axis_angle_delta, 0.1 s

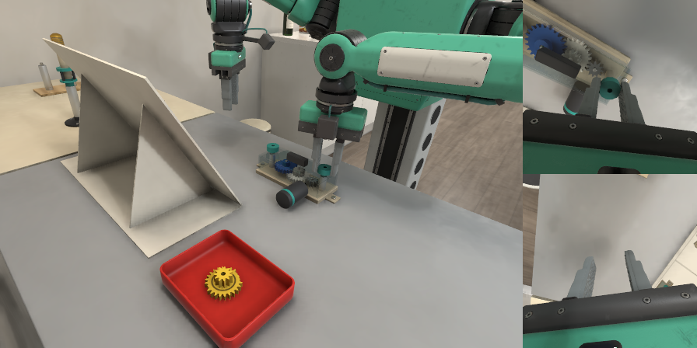R 515 -179 123, 0 0 -100, 82 57 0, 40. L 507 110 63, 0 0 -100, -40 92 0, 25. Base. Camera 960 406 354, -59 -62 -51, -74 68 3

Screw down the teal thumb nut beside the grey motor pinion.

right position: 0.0 0.0 0.0; rotation: -0.56 0.19 0.81 0.1
left position: 0.0 0.1 -0.1; rotation: 0.00 0.00 -1.00 26.8; gripper: 0.0
base: 0.0 0.0 0.0
